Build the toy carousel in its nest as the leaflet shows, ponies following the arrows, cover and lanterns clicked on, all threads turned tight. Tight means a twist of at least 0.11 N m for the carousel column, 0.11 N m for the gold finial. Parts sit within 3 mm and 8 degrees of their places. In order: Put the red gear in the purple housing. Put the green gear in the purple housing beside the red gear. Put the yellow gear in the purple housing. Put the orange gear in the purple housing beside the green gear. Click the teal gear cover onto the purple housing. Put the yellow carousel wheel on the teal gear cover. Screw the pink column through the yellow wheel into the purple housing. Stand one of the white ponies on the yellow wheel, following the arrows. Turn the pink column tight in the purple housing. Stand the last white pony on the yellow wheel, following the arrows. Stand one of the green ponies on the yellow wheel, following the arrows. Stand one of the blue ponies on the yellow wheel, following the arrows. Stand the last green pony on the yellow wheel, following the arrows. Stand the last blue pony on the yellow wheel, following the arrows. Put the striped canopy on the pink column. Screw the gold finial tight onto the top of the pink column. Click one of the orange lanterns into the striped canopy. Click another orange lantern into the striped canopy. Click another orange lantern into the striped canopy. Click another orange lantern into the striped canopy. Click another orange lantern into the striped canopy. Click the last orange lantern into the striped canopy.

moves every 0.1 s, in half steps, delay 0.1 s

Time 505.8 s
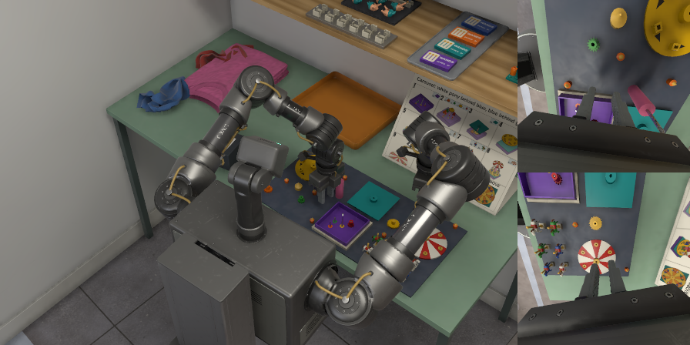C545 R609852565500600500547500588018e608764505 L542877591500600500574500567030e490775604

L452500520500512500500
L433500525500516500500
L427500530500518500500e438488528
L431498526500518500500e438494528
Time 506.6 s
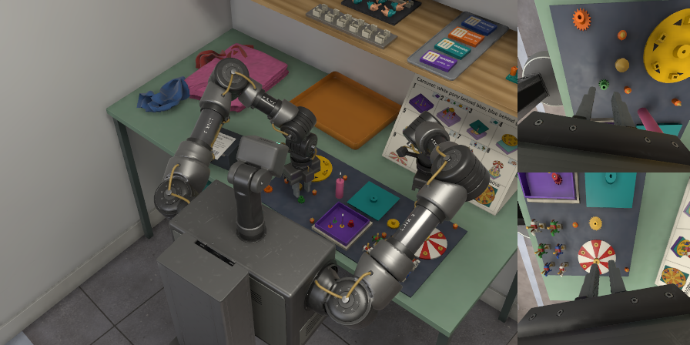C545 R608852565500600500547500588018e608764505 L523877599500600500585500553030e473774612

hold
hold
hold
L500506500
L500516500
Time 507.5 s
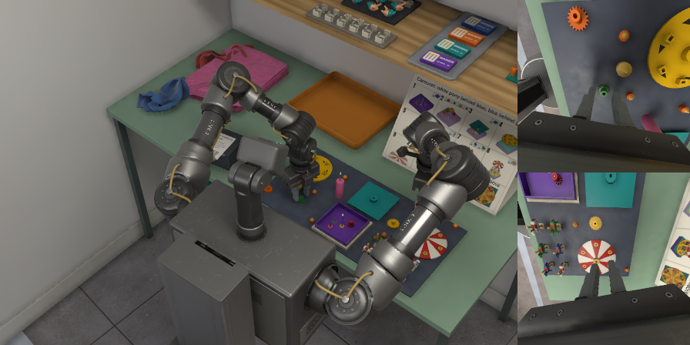C545 R609852565500600500547500588018e608763505 L523883599500600500585500553030e473778614

L500510497
hold
L500500500
L498500501500500500477
hold
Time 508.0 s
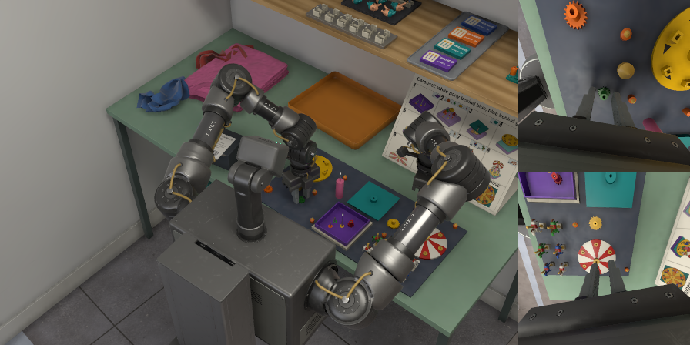C545 R609852565500600500547500588018e608763505 L523885599500600500585500553030e474780614

L500500500
hold
hold
hold
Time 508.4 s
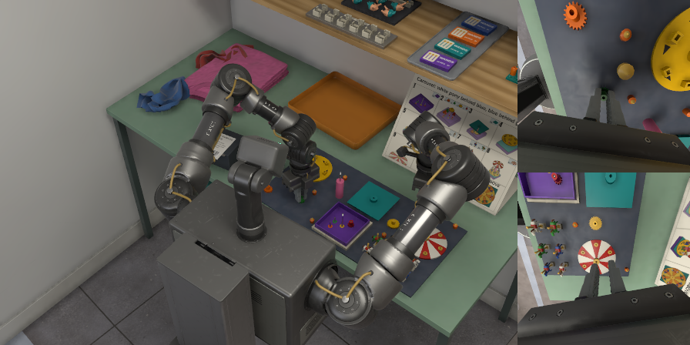C545 R609852565500600500547500588018e608763505 L523885599500600500585500553011e474780614

hold
L500500500500500500504
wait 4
L502488499
L505476493500502500500
L521466478500506500500
L542466459500512500500
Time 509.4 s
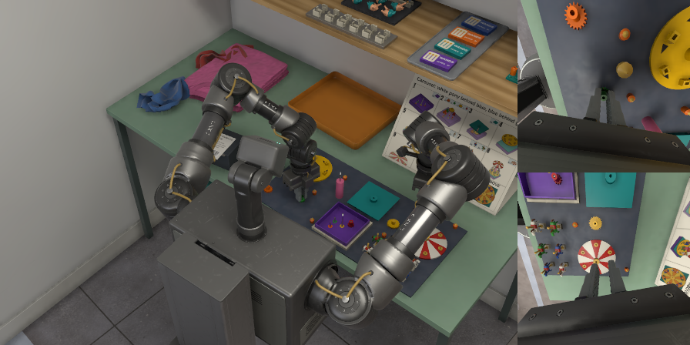C545 R609852565500600500547500588018e608763505 L523883599500600500585500553011e474779614

L567466437500524500500e568470457
L582468423500534500500
L585470420500544500500
L574476429500546500500
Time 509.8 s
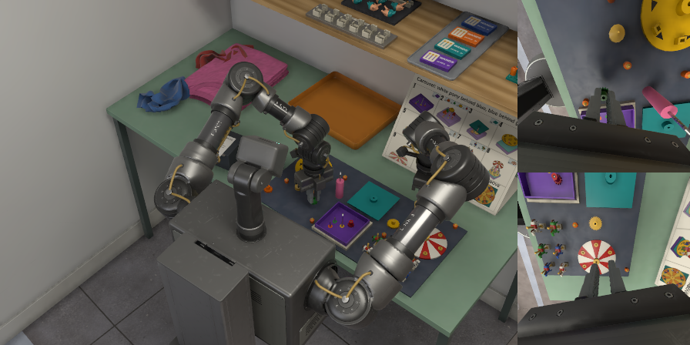C545 R608852565500600500547500588018e608764505 L534877589500600500592500540011e485774607

L556490445500544500500
L540506461500538500500
L524518476499528498500
L511520491499518498500
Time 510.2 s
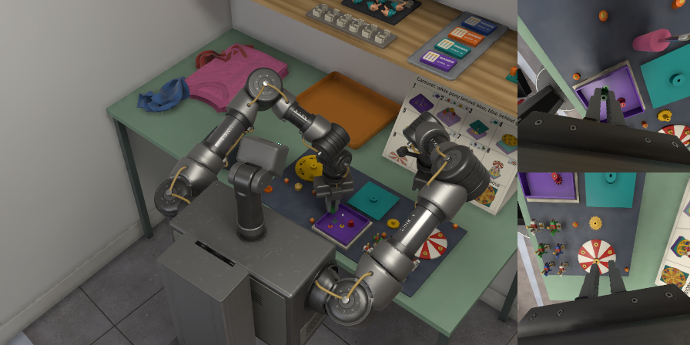C545 R609852565500600500547500588018e608764505 L546874577499600500599500512011e497773598

L502514499500510500500
L498506501500504500500
hold
hold
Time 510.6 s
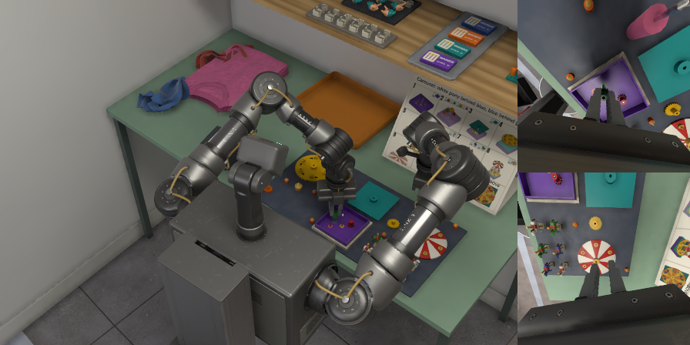C545 R608852565500600500547500588018e608764505 L548877576500600500600500503011e499774597

hold
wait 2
L500508500
L498516501
L498526501e507512499
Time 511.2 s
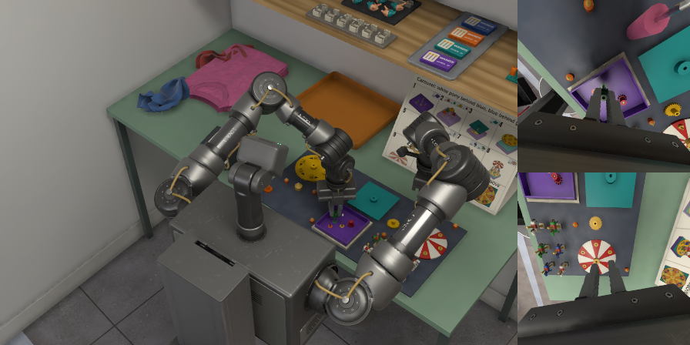C545 R609852565500600500547500588018e608764505 L548878576500600500600500504011e499775597

L500526503
L500526500
L500522500
L500514500
